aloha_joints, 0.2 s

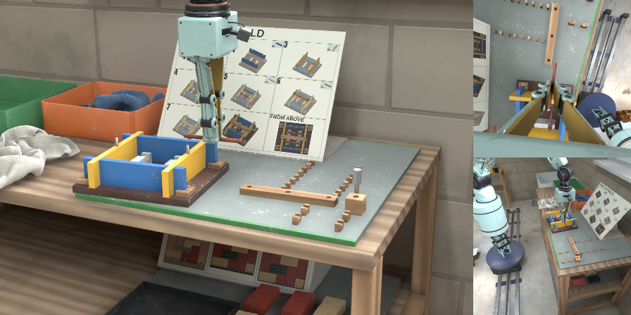R joints 71 41 102 -1 37 53, 286 -739 150, -1 -1 -100, -84 55 0, 8. Torso joints 162. Base. Camera -1164 -519 603, 93 -17 -33, -19 -98 -2
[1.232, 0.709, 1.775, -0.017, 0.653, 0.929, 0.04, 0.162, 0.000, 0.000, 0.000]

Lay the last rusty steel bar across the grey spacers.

[1.168, 0.693, 1.809, 0.000, 0.639, 0.967, 0.00, 0.162, 0.000, 0.000, 0.000]
